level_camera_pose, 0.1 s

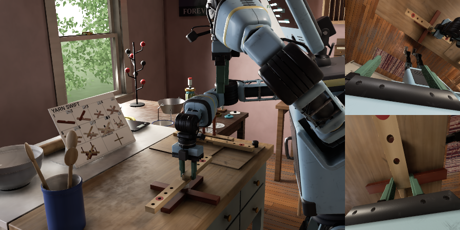R 43 578 1201, 0 100 -1, 87 -1 -50, 35. L 134 180 938, 0 100 0, 24 0 97, 110. Base. Camera 645, -1 27 96, 100 3 0
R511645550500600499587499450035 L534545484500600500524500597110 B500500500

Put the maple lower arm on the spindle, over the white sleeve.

R511645550500600499587499450052
